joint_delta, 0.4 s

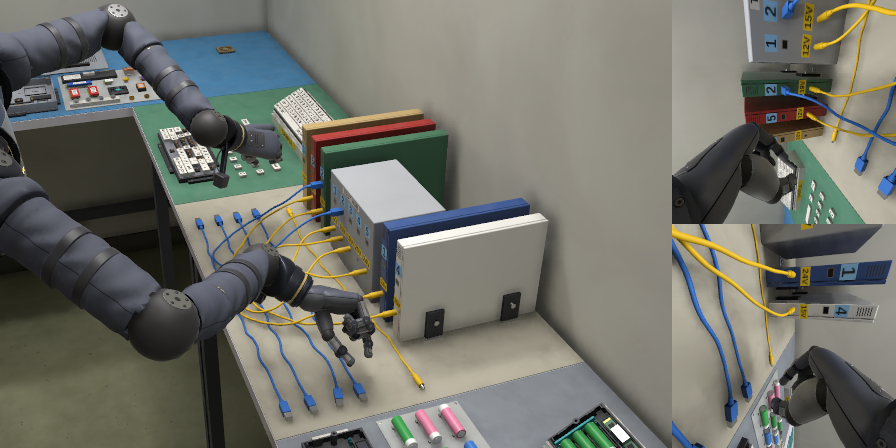R joints 56 45 -83 96 4 -78 38, 604 -328 71, 17 -73 -66, 97 22 1, 10, tips 15 29 125, 15 65 126, 6 43 74, -10 41 66, -22 39 59. L joints 94 36 -120 101 28 -79 55, 618 273 152, 20 72 -67, -97 26 -1, 11, tips 15 -29 124, 15 -65 126, 7 -43 74, -10 -41 66, -21 -39 60. Torso joints 783. Base. Camera 167 -1375 983, 31 81 -50, 94 -35 1

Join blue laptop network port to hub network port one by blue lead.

R488470507450497463529501t500500500i500500500m500500500r500500500l500499499 L423442492407511448583499t501500500i500500500m500500500r500500500l500500500 B500500500
